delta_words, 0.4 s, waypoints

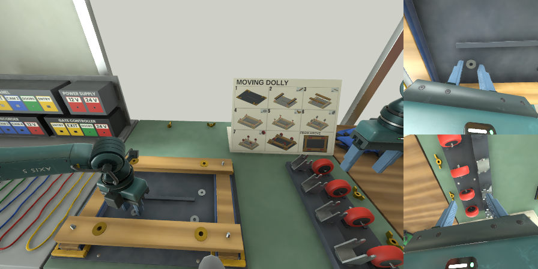R 398 310 285, 0 100 0, -100 0 6, 67. L -196 453 257, 0 100 0, 95 0 -30, 34. Base. Camera 476, 0 60 80, 100 0 0

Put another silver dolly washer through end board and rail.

R right 0 L down 12 tipaway 0 B500500500
